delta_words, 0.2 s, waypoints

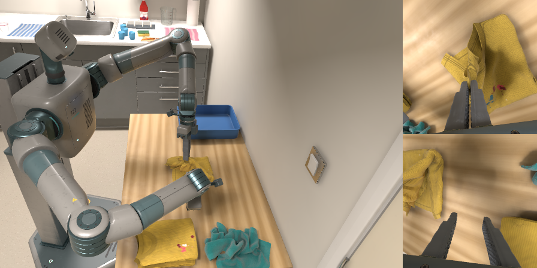R 28 917 772, -6 88 47, 12 47 -87, 47. L 7 896 996, 4 97 -25, 31 22 92, 5. Base. Camera 1798, 5 61 79, 100 -8 0

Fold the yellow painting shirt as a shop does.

R right 0 tipaway 0 L right 19 up 16 away 35 tipnear 3 cw 9 tipright 3 close 1
